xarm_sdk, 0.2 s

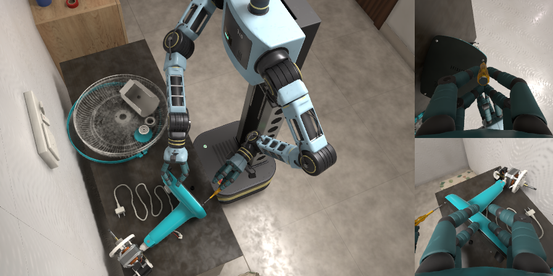R 463 291 969, 32 63 -70, 88 -47 -1, 14, tips 19 -15 131, 19 15 131, -19 15 131, -19 -16 132. L 309 351 933, 89 41 -18, -3 46 89, 7, tips 17 10 131, 19 -12 131, -19 -5 130, -19 5 130. Camera 596 772 2234, -22 -42 -88, -92 39 4
right.set_servo_cartesian([462.7, 291.0, 969.0, -178.8, -45.2, 61.4])
right.set_gripper_position(104)
right.move_thumb(18.6, -14.6, 131.2)
right.move_index(18.6, 15.2, 131.1)
right.move_middle(-18.6, 15.2, 131.1)
right.move_ring(-18.6, -15.8, 131.7)
left.set_servo_cartesian([308.8, 351.0, 932.6, 101.8, 25.0, 119.8])
left.set_gripper_position(50)
left.move_thumb(17.4, 10.3, 130.7)
left.move_index(18.6, -12.4, 130.9)
left.move_middle(-18.6, -4.8, 129.8)
left.move_ring(-18.6, 4.9, 130.0)

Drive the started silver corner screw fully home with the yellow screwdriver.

right.set_servo_cartesian([463.0, 291.3, 965.0, -179.2, -45.1, 61.6])
right.set_gripper_position(106)
right.move_thumb(18.6, -14.8, 131.3)
right.move_index(18.6, 15.4, 131.4)
right.move_middle(-18.6, 15.4, 131.4)
right.move_ring(-18.6, -21.4, 133.6)
left.set_servo_cartesian([308.9, 354.5, 936.9, 106.8, 42.3, 125.4])
left.set_gripper_position(0)
left.move_thumb(17.7, -11.6, 118.5)
left.move_index(21.6, 23.6, 106.9)
left.move_middle(-18.6, 25.0, 107.9)
left.move_ring(-18.6, -26.1, 108.0)
